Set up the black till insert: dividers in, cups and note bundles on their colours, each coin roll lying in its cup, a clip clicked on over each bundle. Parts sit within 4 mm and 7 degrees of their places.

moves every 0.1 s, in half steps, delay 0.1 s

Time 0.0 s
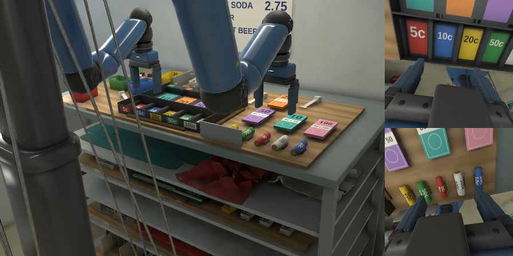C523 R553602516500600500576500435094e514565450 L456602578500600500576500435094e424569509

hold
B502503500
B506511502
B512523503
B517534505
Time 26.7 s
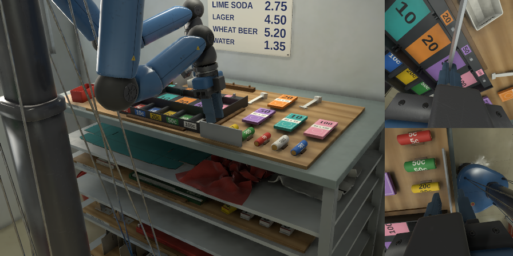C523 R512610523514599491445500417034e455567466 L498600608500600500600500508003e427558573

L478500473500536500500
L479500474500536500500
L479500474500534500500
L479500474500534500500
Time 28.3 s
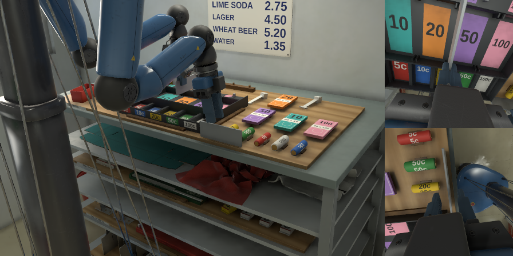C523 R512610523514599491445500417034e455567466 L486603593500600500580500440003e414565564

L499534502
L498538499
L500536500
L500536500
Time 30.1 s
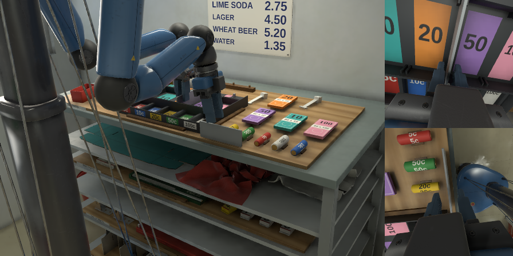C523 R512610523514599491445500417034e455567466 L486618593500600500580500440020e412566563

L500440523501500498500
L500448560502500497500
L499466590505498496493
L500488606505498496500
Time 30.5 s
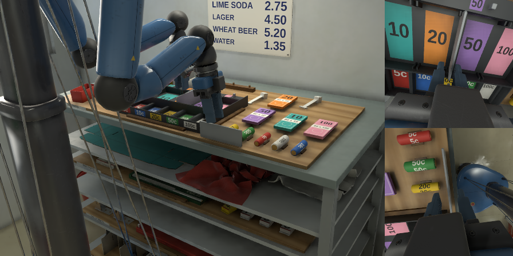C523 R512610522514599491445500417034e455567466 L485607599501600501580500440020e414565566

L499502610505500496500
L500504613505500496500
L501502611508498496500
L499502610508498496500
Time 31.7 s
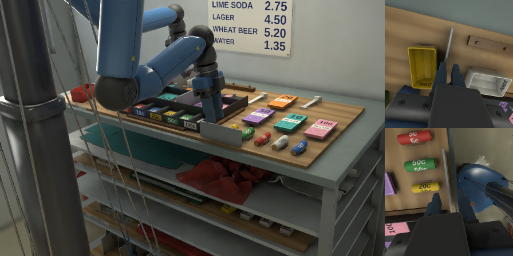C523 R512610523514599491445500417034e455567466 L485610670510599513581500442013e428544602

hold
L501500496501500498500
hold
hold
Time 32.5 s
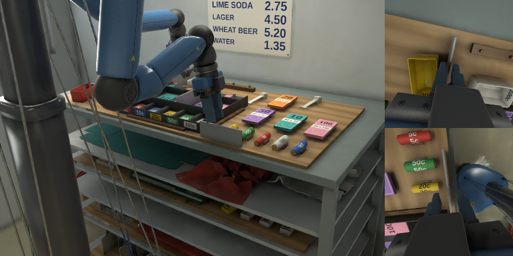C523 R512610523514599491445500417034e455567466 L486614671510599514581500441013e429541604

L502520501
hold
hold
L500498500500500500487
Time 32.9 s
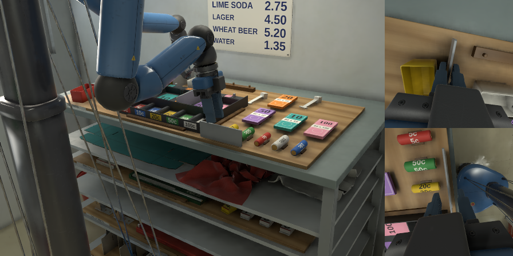C523 R512610523514599491445500417034e455567466 L487619672511599514580500440013e431538606

hold
hold
hold
hold
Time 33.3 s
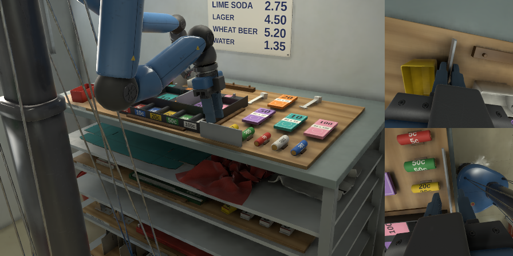C523 R512610523514599491445500417034e455567466 L487619672511599514580500440004e431538606

hold
L500494500
L500472500
L500444497
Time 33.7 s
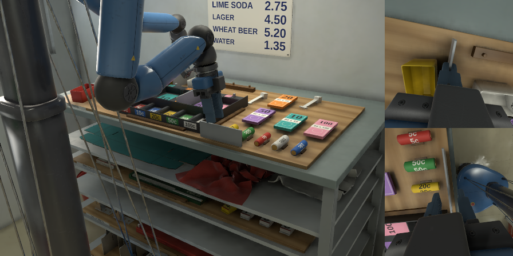C523 R512610523514599491445500417034e455567466 L487616672511599514580500440003e430539605

L497422485
L492416464
L485444433
L481476410
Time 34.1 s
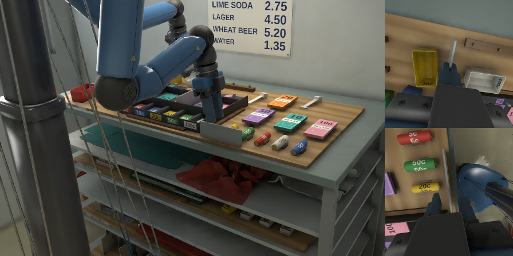C523 R512610523514599491445500417034e455567466 L485601664511598514580500440003e425549597

L479494399
L479500396
L480504394
L480504394
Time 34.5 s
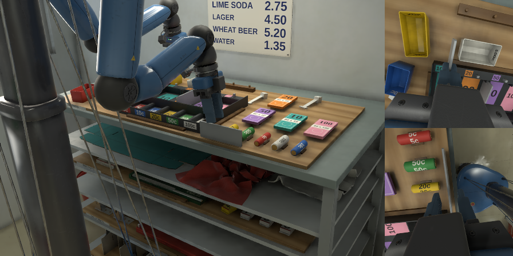C523 R512610523514599491445500417034e455567466 L481600642511598514580500440003e417560581

L479504396
L480504401500500500500
L484512422
L490522447
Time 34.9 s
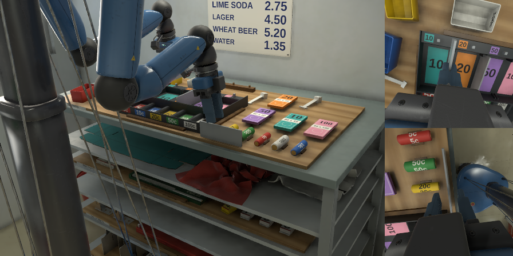C523 R512610523514599491445500417034e455567466 L476601621511598515580500440003e408567568

L495516474
hold
hold
L502500501
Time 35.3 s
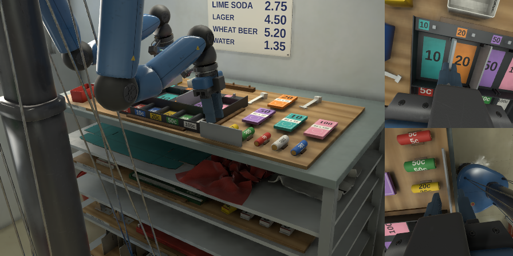C523 R512610523514599491445500417034e455567466 L476603618511598514580500440003e406568566

L500502500
R502508497500506500500 L501516498
R506516495500510500500 L500532500
R508522496500508500500 L500540500
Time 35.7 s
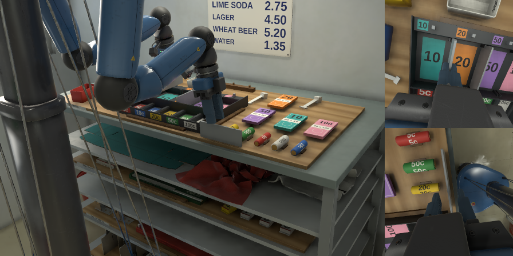C523 R512611522514599490442500418034e455567466 L476606618511598514580500440003e406568566

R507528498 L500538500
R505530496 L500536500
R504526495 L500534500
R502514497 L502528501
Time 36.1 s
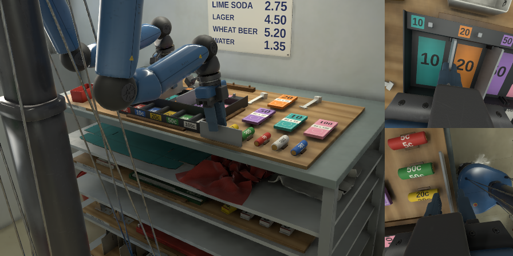C523 R514618521514599490440500420034e454567467 L476615618511598514580500440003e404568565

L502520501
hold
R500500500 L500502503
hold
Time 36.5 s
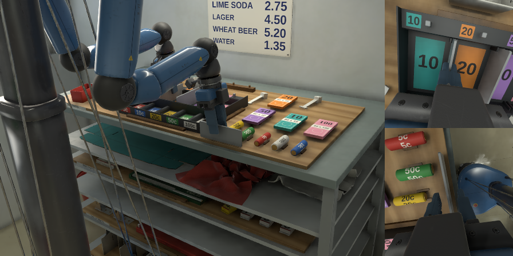C523 R514619521514599490440500420034e454567467 L476618618511599514580500440003e404568565

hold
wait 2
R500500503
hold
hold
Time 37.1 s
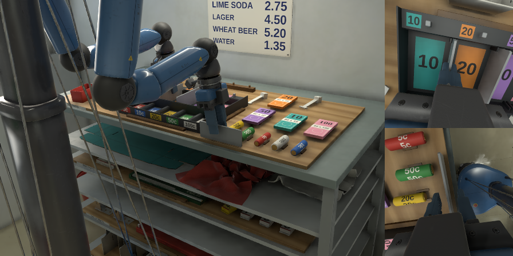C523 R514619521514599490440500420034e454567467 L476618618511599513580500440003e404568565

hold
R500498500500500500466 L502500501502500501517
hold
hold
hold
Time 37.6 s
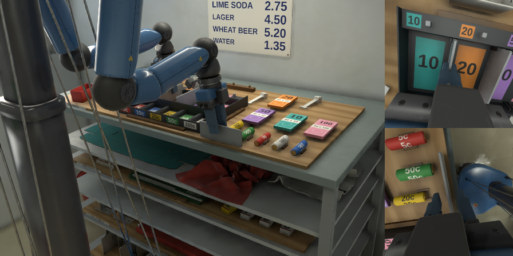C523 R514619521514599490440500420034e454567467 L476618618510599514580500440003e404568565

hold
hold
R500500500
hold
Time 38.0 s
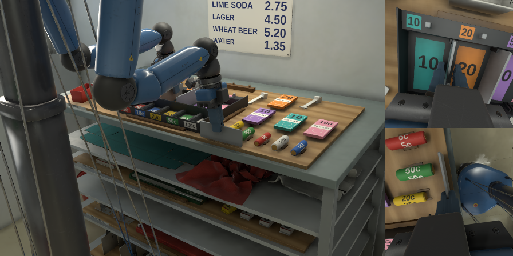C523 R514619521514599490440500420003e454567467 L476618618510598514580500440020e404568565

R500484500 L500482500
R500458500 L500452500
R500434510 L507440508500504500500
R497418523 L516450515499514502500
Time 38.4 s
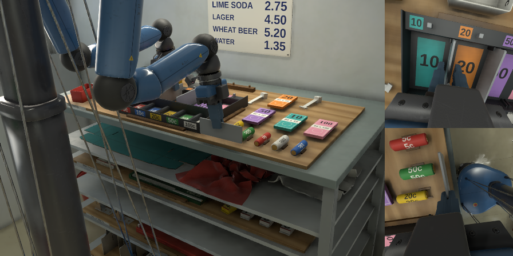C523 R514612522514599490440500420003e455567468 L476612618510598514580500440020e406568566

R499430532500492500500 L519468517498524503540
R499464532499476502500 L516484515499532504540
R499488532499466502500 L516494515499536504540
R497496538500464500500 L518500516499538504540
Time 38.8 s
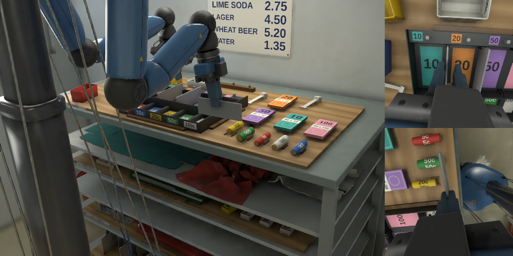C523 R514601527515599491447500415003e460569472 L480606621510599512569501427020e410566570

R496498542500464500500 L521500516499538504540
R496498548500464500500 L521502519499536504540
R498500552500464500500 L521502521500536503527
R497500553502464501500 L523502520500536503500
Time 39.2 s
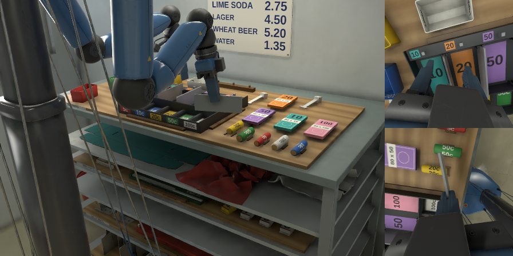C523 R513600538517598495476499403003e466570477 L485606626510599508542503409073e416562575

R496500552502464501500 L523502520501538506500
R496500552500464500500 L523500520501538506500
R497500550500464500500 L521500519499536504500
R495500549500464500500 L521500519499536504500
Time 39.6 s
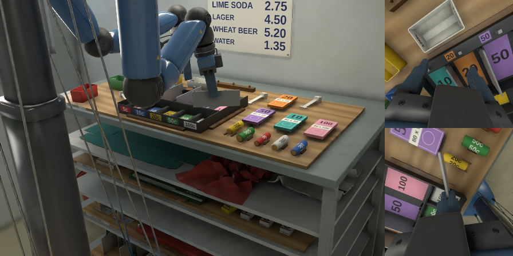C523 R512601550517598500504499400003e470571483 L490606630508600505514504401078e423558580

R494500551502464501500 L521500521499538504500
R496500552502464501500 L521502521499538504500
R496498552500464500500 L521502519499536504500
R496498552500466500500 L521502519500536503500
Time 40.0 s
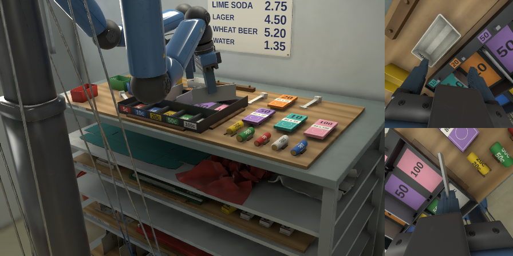C523 R511601559516599505528500404003e472571488 L494607634506600502489503401078e427554584

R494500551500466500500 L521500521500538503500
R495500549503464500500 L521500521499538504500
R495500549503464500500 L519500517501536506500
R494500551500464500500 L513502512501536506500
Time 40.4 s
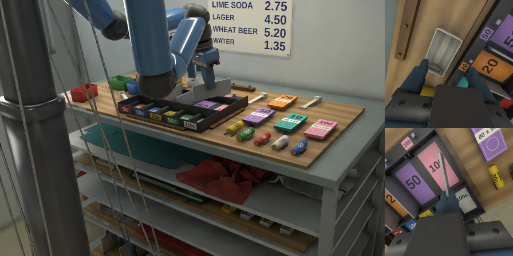C523 R510601571515598509553500415003e475570495 L499607639503600501461502408078e434548590

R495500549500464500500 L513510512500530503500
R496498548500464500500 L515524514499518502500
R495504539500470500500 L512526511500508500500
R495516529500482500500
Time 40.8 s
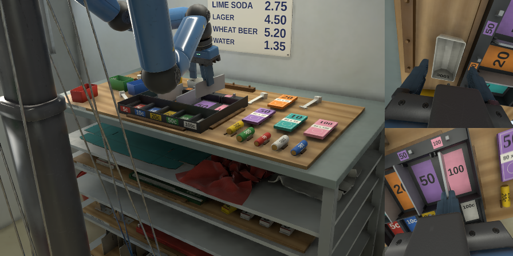C523 R509601583512598513576499435003e478569505 L502611642500600500441500419078e440540594

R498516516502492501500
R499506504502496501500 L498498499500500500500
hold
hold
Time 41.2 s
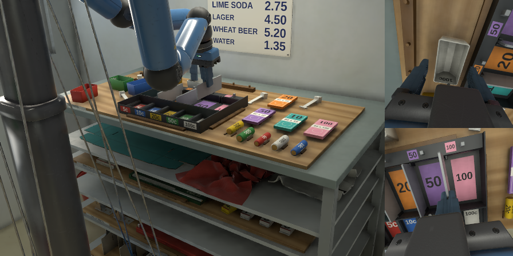C523 R509604586510599514580500440003e478569506 L503612642500600500441500419078e440540594

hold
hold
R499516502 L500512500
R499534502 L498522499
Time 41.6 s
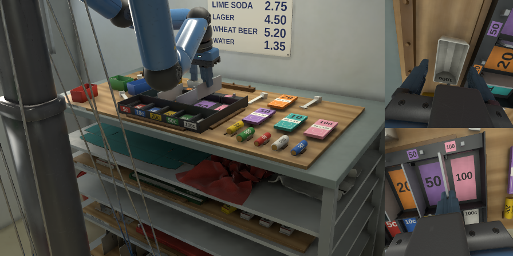C523 R509604586510598514580500440003e478569505 L503612642500600500441500419078e440539594

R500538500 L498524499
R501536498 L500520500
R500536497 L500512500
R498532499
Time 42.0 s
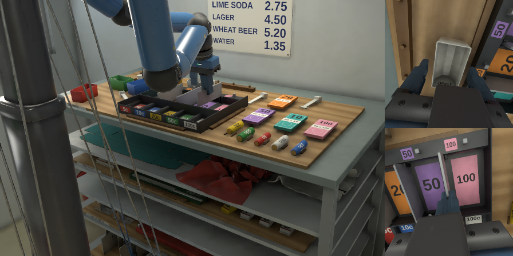C523 R509611586510599514580500440003e478569504 L503617642500600500441500419078e441538595

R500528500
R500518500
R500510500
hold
